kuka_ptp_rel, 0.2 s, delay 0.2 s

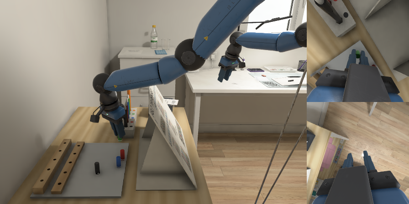R joints -28 40 47 -4 -69 3, 657 81 980, 30 9 -95, 43 -90 5, 34. L joints 67 30 45 14 -83 -122, 318 640 869, 17 -21 -96, -79 -61 0, 15. Torso joints 831. Base. Camera -605 642 1345, 93 -14 -35, -14 -99 1

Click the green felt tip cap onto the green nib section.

R: PTP_REL {A1 0.01, A2 -0.06, A3 0.14, A4 0.01, A5 -0.07, A6 -0.02}
L: PTP_REL {A1 -2.71, A2 0.53, A3 5.04, A4 -0.12, A5 -3.08, A6 8.86}
L: GRIP(0.1)
